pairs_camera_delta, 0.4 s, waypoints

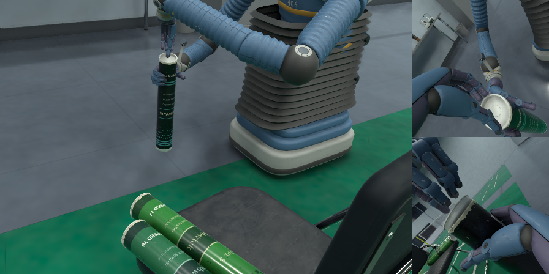R -120 -228 1529, 38 43 -82, -92 17 -34, 57, tips 11 10 147, 23 83 141, 8 80 142, -9 85 138. L -137 -318 1495, -10 86 51, 1 51 -86, 53, tips 15 -8 144, 23 -75 142, 6 -75 142, -10 -76 137. Camera 1080, 7 -86 -50

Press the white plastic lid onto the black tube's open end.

R: position x=+0 y=+0 z=+0 rotation rx=+0.1 ry=+0.0 rz=+0.1 grip=-15 thumb thumb_x=+2 thumb_y=+17 thumb_z=+1 index index_x=-2 index_y=-17 index_z=-2 middle middle_x=+0 middle_y=-5 middle_z=-1 ring ring_x=+0 ring_y=-4 ring_z=-1 | L: position x=-1 y=+2 z=+1 rotation rx=-0.1 ry=+0.1 rz=+0.0 grip=-1 thumb thumb_x=+0 thumb_y=+0 thumb_z=+0 index index_x=+0 index_y=+0 index_z=+0 middle middle_x=+0 middle_y=+0 middle_z=+0 ring ring_x=-1 ring_y=+1 ring_z=+0
